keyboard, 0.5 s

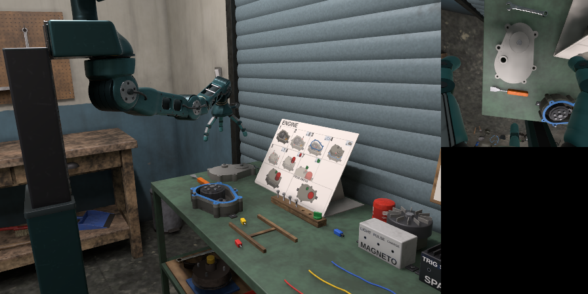R 1 327 1559, 5 100 2, 13 2 -99, 148, tips 0 -101 142, 87 50 142, -87 50 142. Base. Camera 520, -1 24 97, 100 5 0

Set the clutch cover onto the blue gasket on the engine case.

> f47
